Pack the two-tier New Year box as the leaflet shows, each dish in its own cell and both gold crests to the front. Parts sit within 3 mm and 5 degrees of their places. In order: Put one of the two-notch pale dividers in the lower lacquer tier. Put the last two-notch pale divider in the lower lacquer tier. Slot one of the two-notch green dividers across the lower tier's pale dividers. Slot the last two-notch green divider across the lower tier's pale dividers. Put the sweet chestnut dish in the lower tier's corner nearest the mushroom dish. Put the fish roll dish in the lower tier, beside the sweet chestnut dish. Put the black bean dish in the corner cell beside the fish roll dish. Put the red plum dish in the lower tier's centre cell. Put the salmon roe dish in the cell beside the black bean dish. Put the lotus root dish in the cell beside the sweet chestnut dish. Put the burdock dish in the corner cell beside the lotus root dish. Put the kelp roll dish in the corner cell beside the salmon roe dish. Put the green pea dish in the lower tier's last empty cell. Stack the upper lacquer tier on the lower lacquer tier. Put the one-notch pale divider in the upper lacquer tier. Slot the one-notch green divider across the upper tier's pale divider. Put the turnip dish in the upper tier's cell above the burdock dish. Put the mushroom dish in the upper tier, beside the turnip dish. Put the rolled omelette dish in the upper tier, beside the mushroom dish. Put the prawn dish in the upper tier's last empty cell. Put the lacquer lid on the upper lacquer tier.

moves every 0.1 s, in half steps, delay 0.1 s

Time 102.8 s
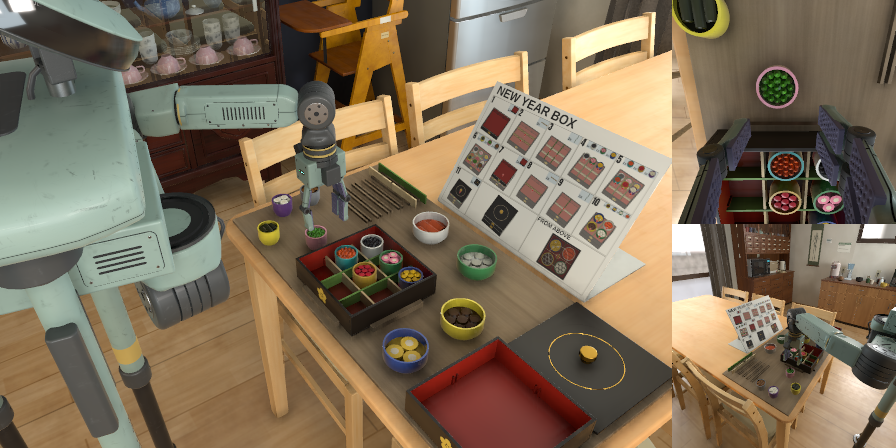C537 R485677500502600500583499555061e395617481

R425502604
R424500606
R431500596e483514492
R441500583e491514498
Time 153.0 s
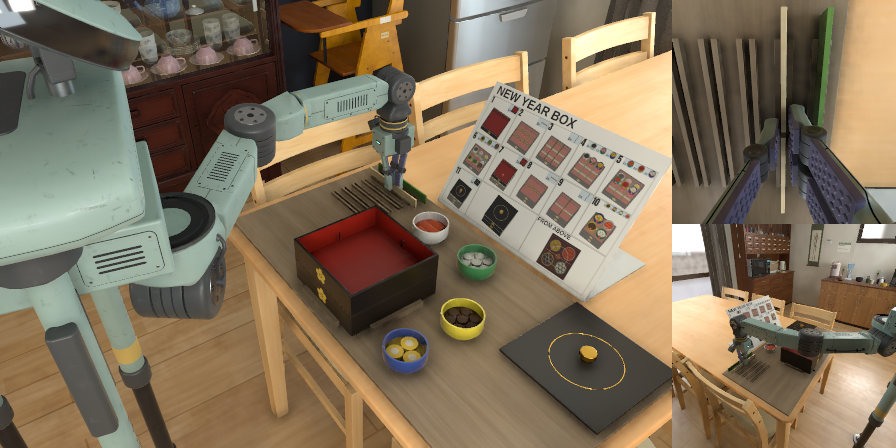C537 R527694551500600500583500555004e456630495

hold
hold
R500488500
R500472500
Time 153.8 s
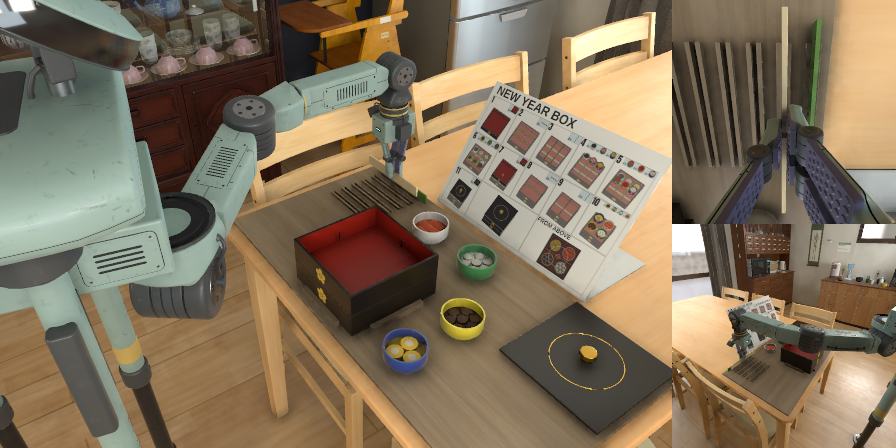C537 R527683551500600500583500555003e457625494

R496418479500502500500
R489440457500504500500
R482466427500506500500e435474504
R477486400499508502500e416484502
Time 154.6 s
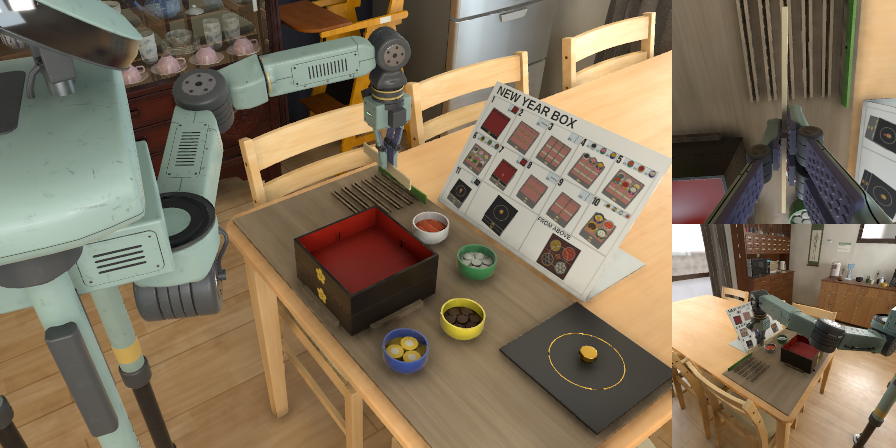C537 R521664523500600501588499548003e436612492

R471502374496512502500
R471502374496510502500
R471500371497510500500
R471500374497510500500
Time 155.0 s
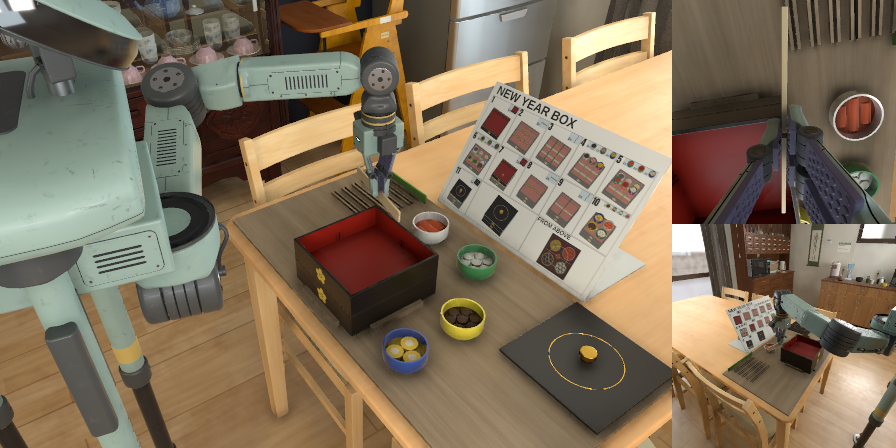C537 R514664493500600501592500540003e423607489

R473502383497512500500e479498494
R476502395497510500500e493528510
R484504428497506500500e500532513
R491508456497504500500
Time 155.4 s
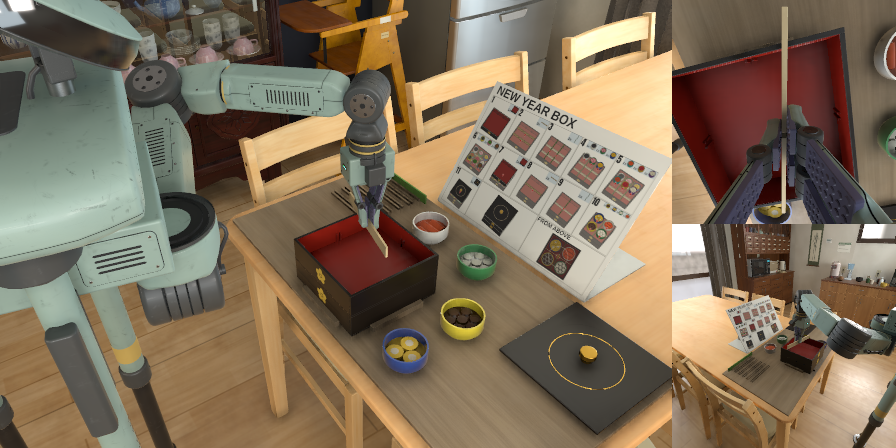C537 R509664472500600501594499534003e420608489

R496514479
R500516493
R501512498
hold
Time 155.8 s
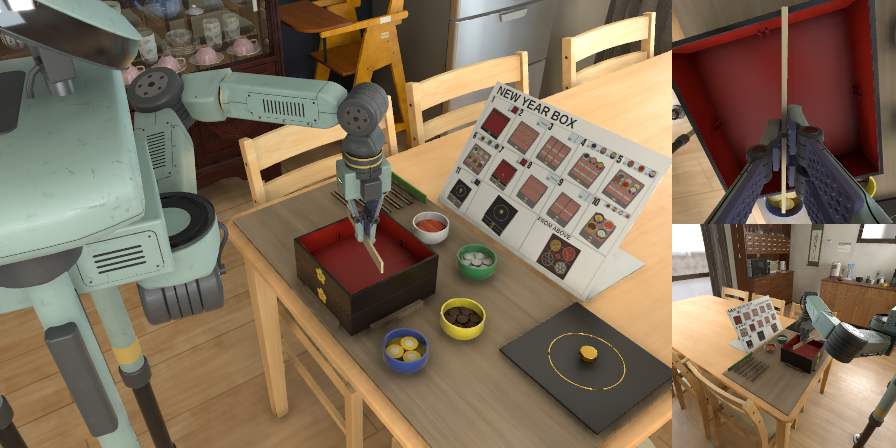C537 R508666466500600500595500532003e421610490

hold
R500500500
hold
R500504500
R501508498
R501512498
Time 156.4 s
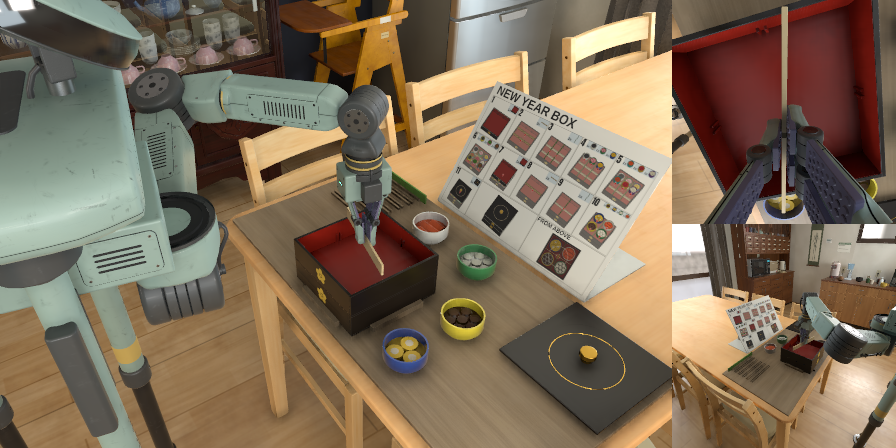C537 R508667466500600500595500532003e421611490

R503512500500498500500
R502510501500490500500
R500510500500480500500
R498512499500474500500
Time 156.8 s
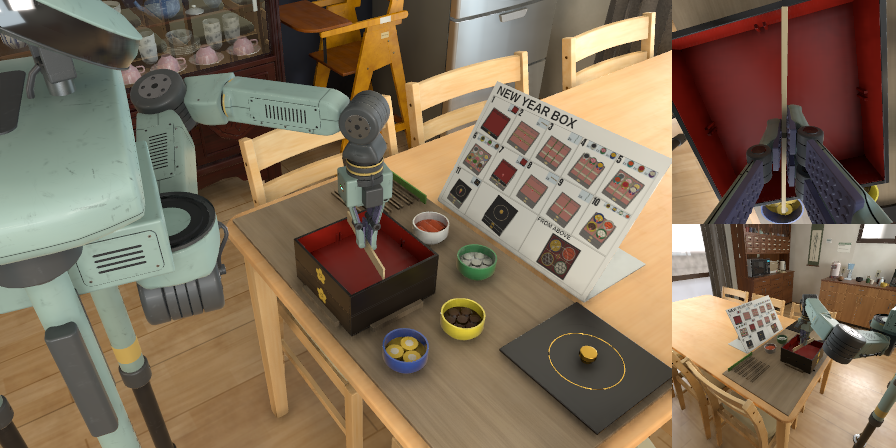C537 R508670466500600500593500537003e421611490

R500512500500474500500
R500510500498478499500
R500510500498482499500
R500512500500488500500
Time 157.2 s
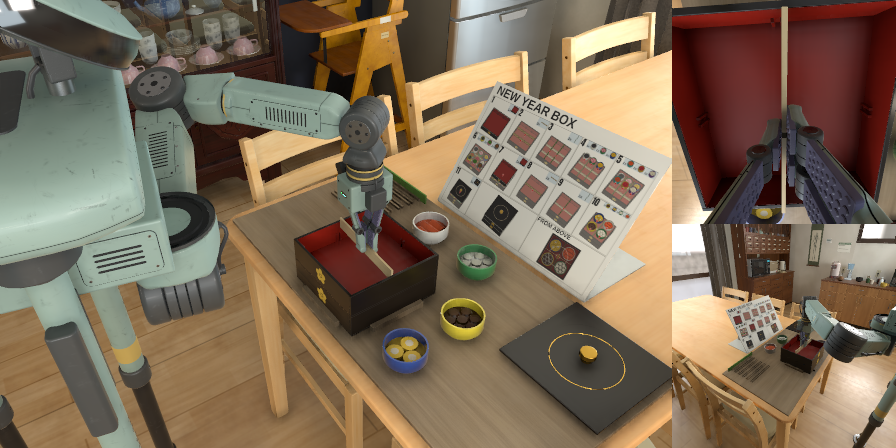C537 R508672466500600500586500551003e421610489

R500512500
R500512500
R500510500
R500510500
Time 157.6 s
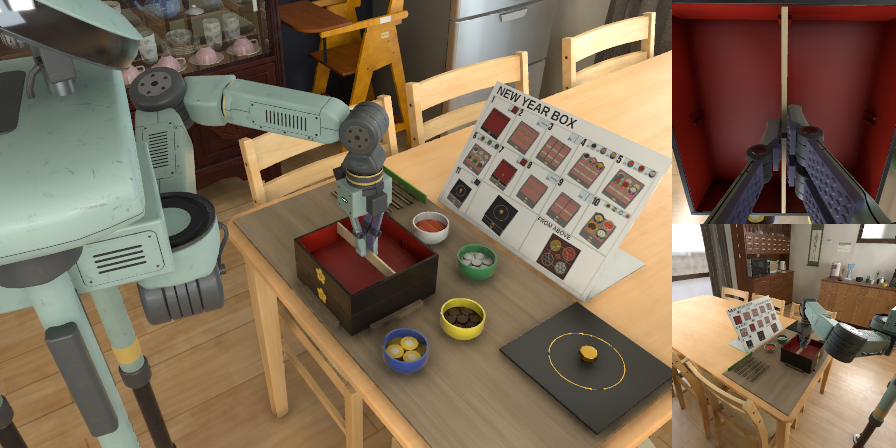C537 R508674466500600500583500555003e421610490

R500510500
R500512500
R500512500
R500512500
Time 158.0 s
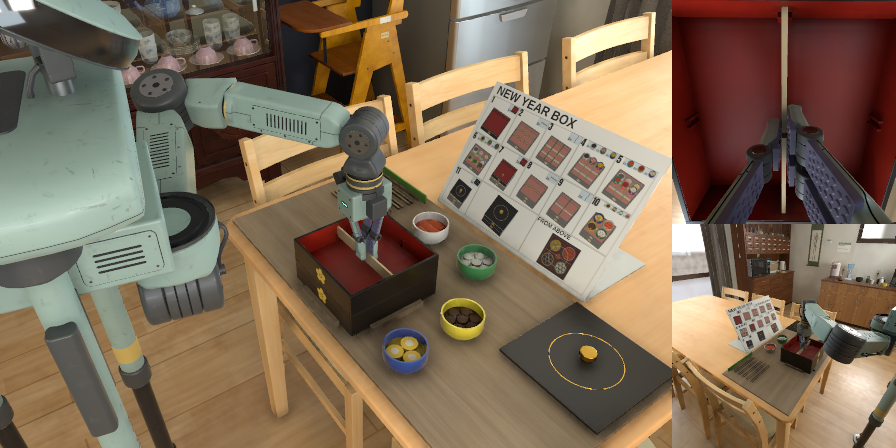C537 R508677466500600500583500555003e421611490

R500510500
R500510500
R500510500
hold
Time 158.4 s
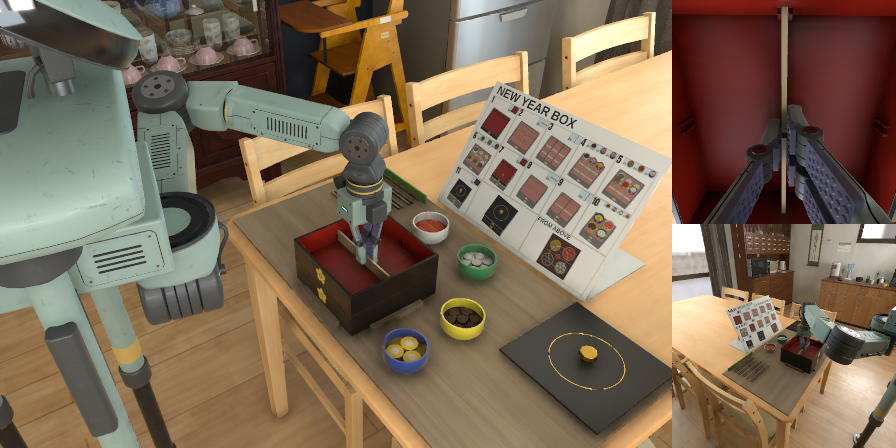C537 R508679466500600500583500555003e421612490

R500502500
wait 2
R500502500500500500510
R500502500500500500507
hold
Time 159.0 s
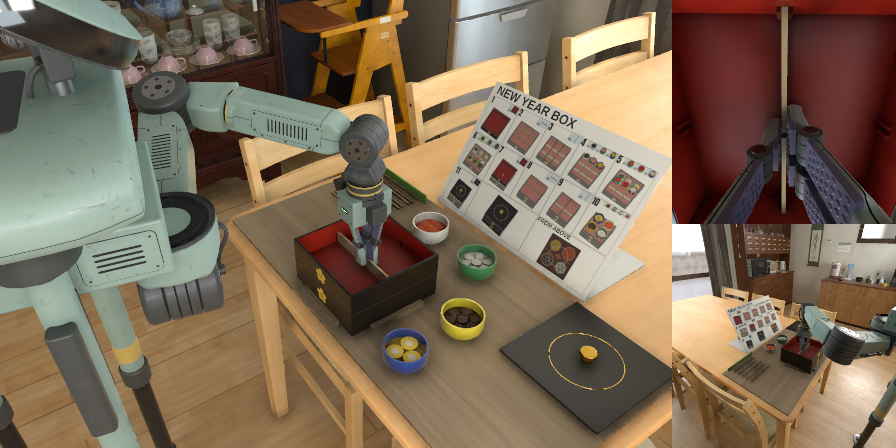C537 R508680466500600500583500555004e421612490

hold
R500492500
R500480500e498498499
R500458500500500500504e498490496
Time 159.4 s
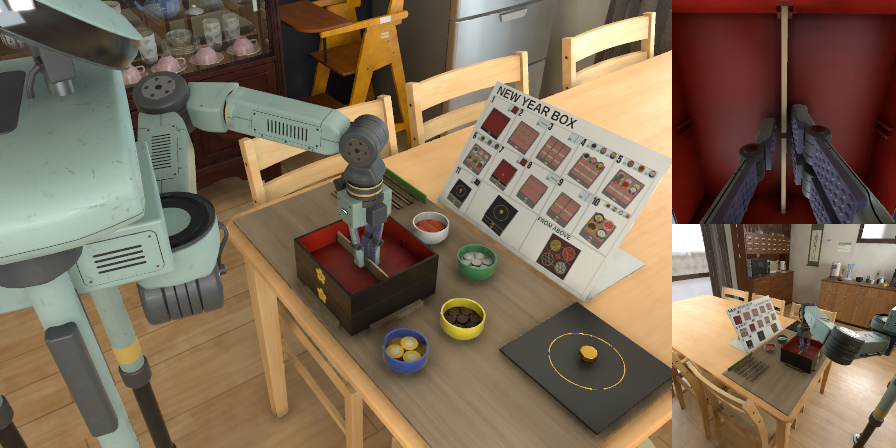C537 R508680466500600500583500555013e421612490

R500432500
R503430510
R508452523
R517478550
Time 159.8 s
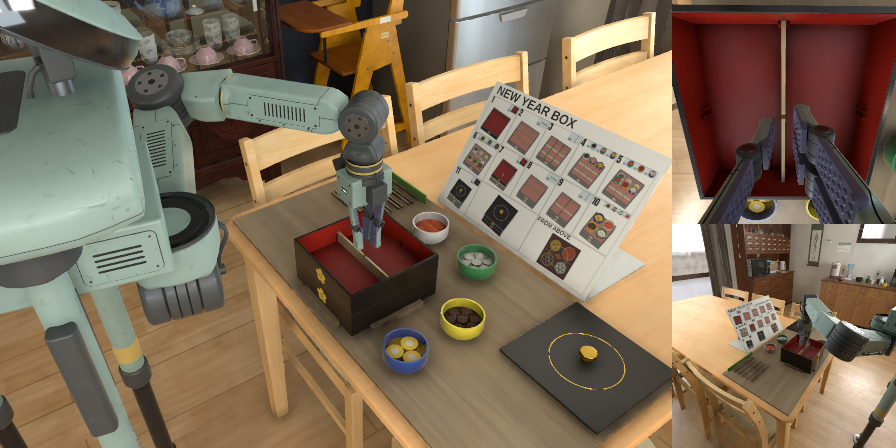C537 R508668467500600500583500555017e420608489

R529492581
R538500606
R543502619
R544500625
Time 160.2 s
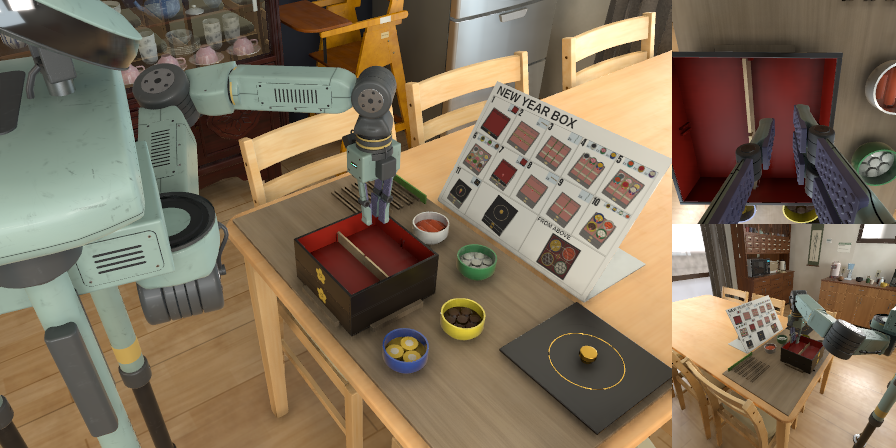C537 R514665482500600499583501555017e424609490

R544500625
R545502628e560522513
R543502627
R546500629
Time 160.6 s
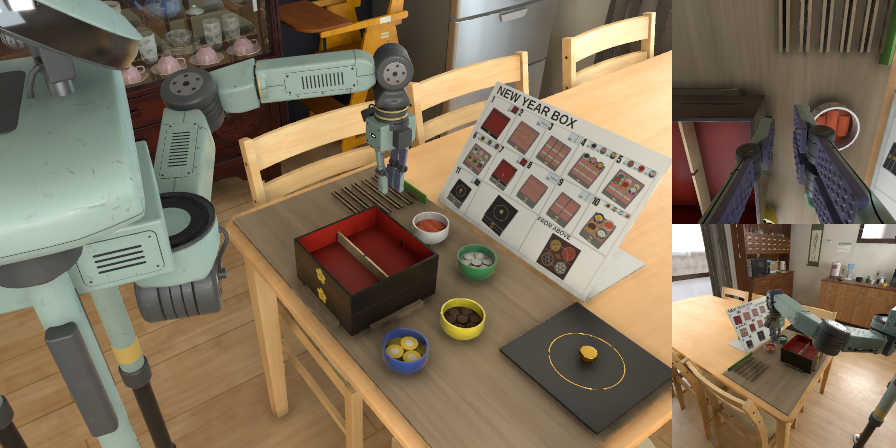C537 R523665508500600498583501555017e435613492

R546500626
R544502622
R540502610
R533502589506500499500
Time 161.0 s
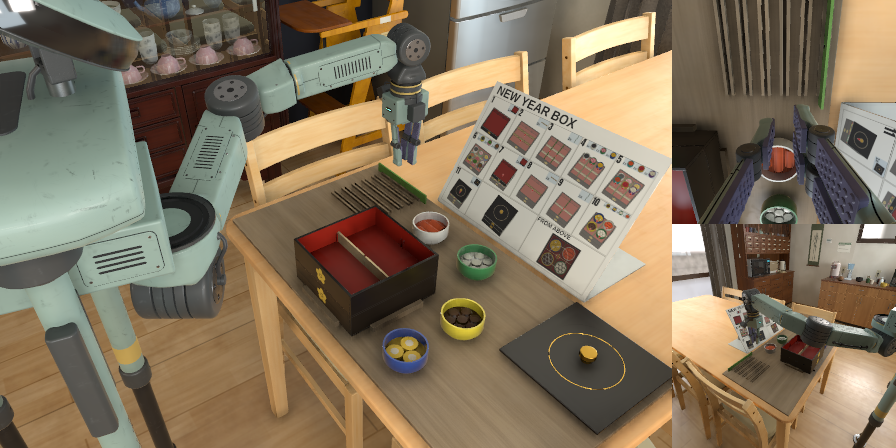C537 R532665534500600498583502555017e454617493

R523502560
R512506534
R505512516
R502516507
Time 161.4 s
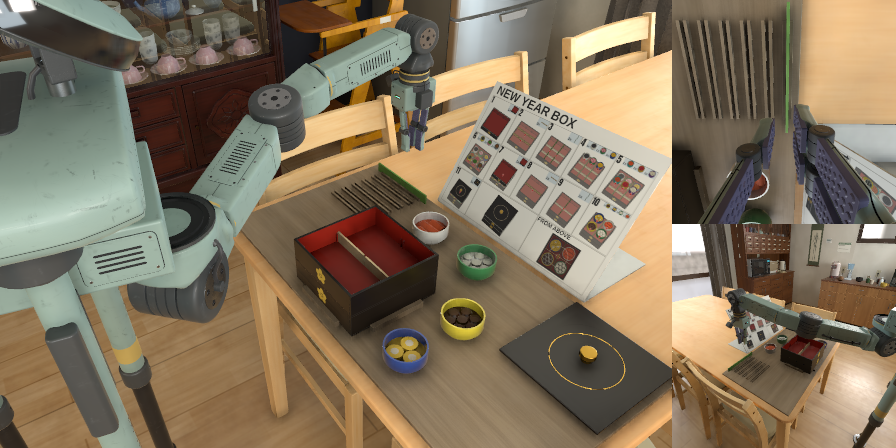C537 R537665548500600499583501555017e471619489

hold
hold
hold
R500506500
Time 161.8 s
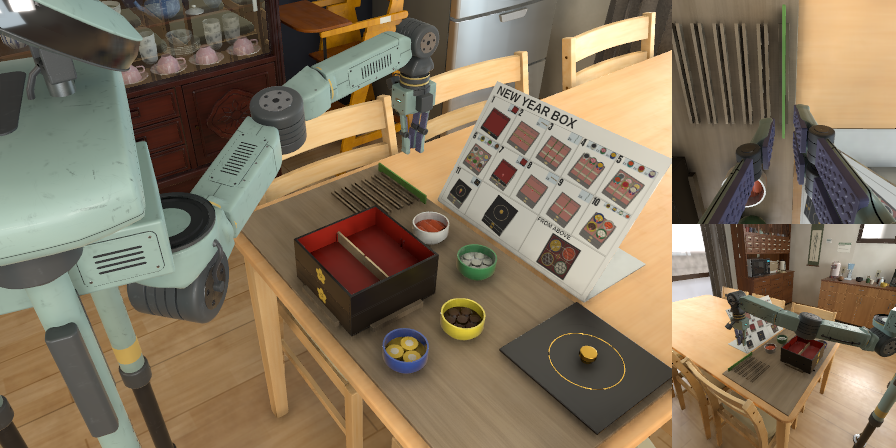C537 R537667549500600500583500555017e471620489

R500516500
R500538500
R501558498
R500572500
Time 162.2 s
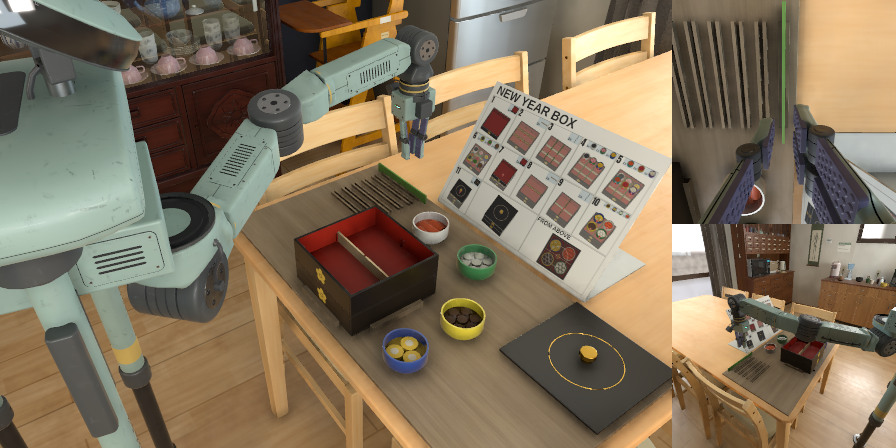C537 R537673549500600500583500555017e470622490

R500578500
R500576500
R500568500
R500544500
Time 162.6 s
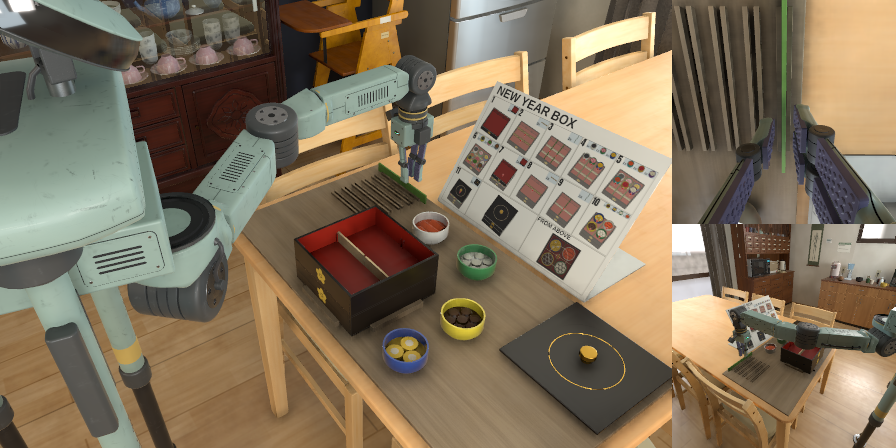C537 R537689549500600500583500555017e467629492

R500526500500500500483
R500510500
R500504500
hold
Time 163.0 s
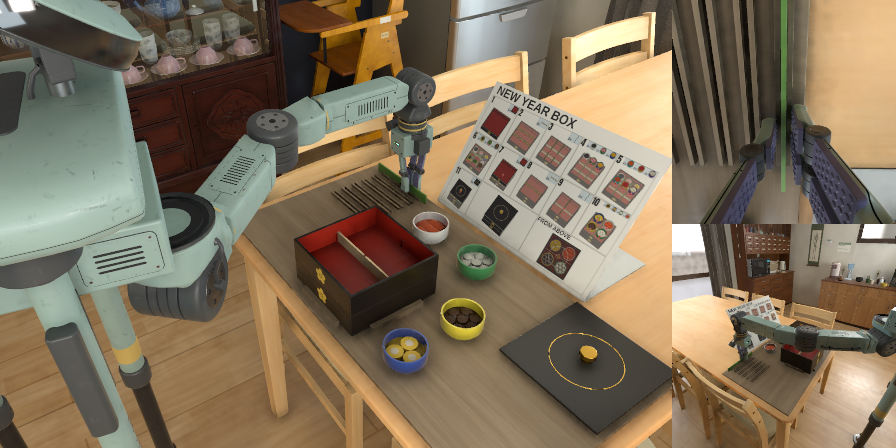C537 R537694549500600500583500555005e467633493

hold
hold
hold
hold
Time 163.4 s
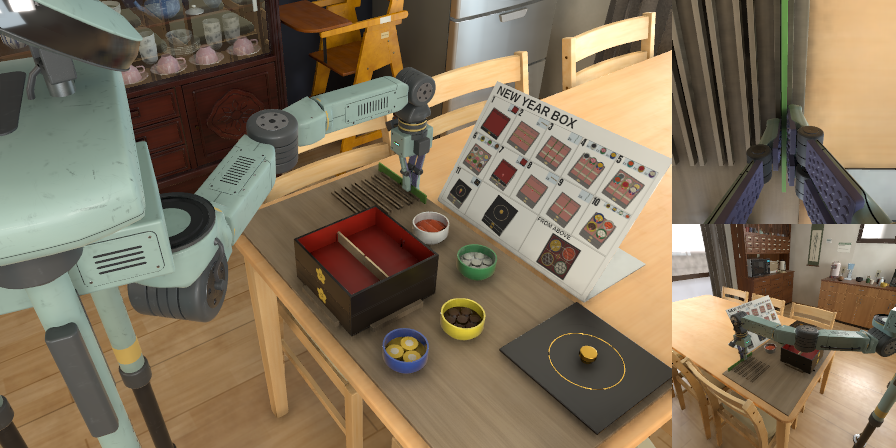C537 R537694549500600500583500555003e467633493

R500490500
R500474500
R500446500
R500422500
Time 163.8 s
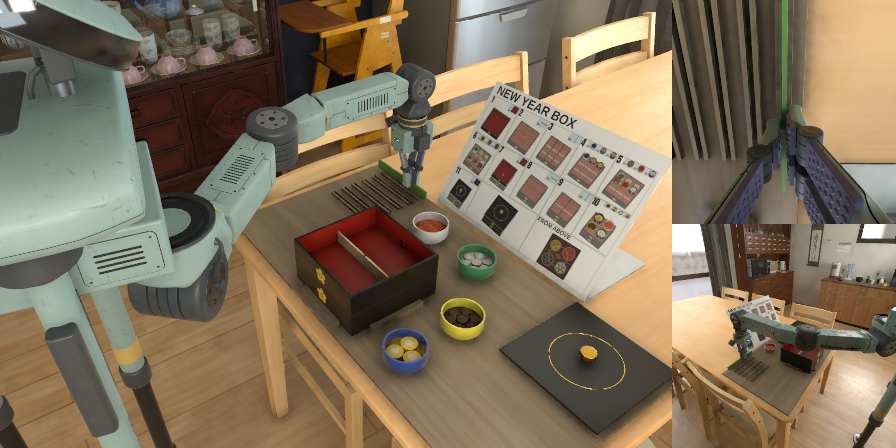C537 R537690549500600500583500555003e467631493

R500406500
R499404494500502500500
R493416482500506500500
R486432465500514500500
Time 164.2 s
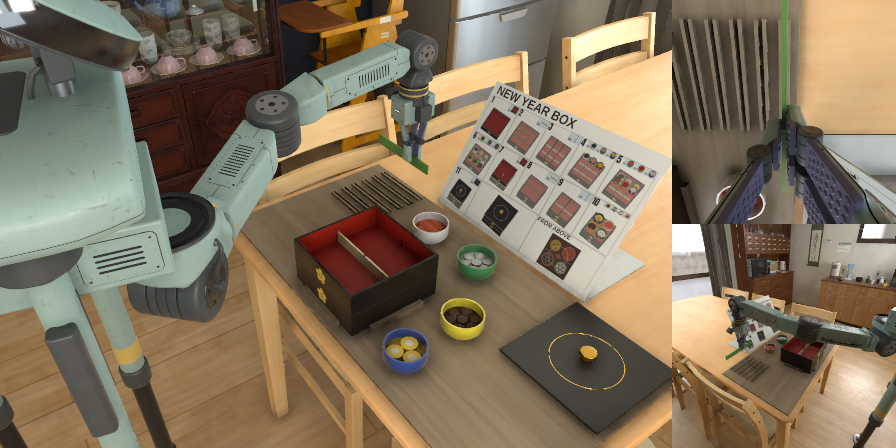C537 R537669547500600500584500554003e467621491

R475460439499526502500
R466484415499538502500
R460498396497544500500
R455500387497548500500
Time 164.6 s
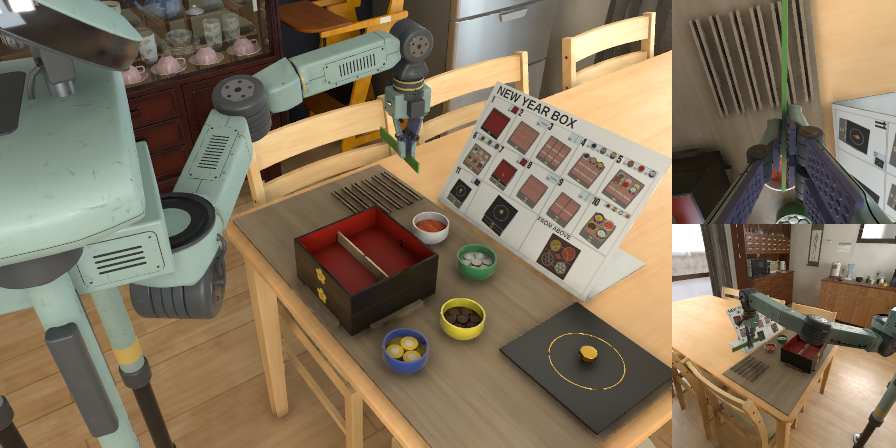C537 R532664534500600502593500535003e455616492

R454502381497550500500e415500504
R454502381497552500500
R456502382496552502500
R456500382496550502500
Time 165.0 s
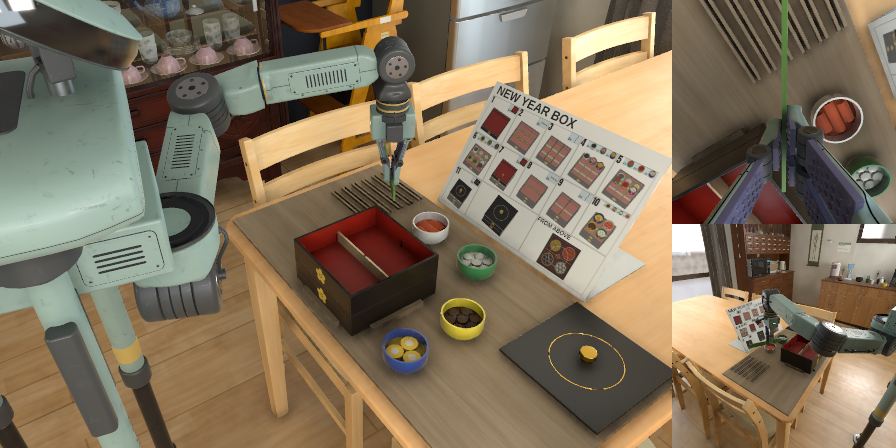C537 R522664510500600502600500500003e435615493

R454500381496550502500
R454500381497552500500
R454502381497552500500
R458502386497548500500
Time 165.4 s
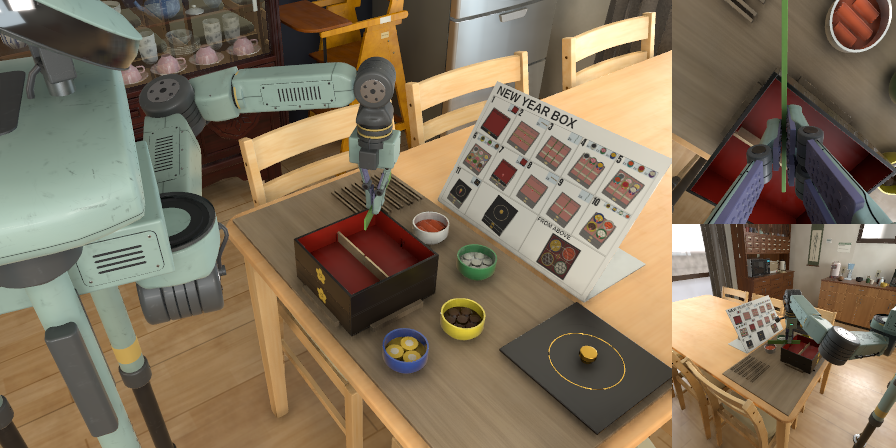C537 R512664485500600502593500464003e424614492

R460502393496546502500
R466500408496540502500
R477504438497528500500e498516503
R485508459497518500500
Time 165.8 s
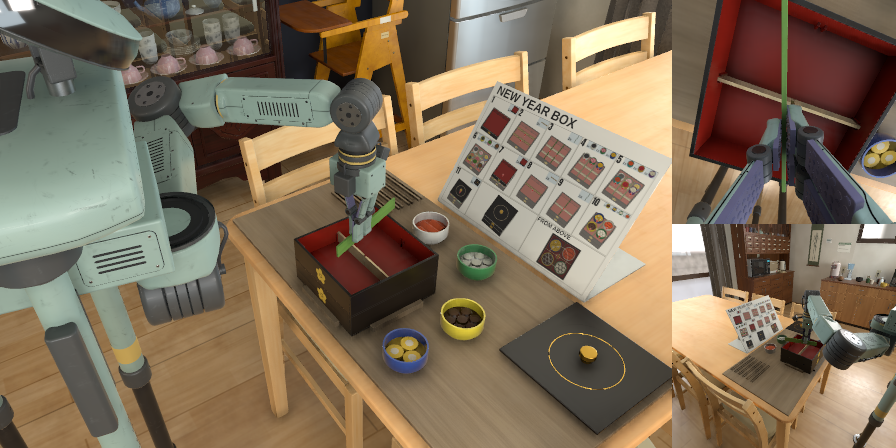C537 R504664464500600501578501437003e419615491

R494514481
R499516494
R501512498
hold
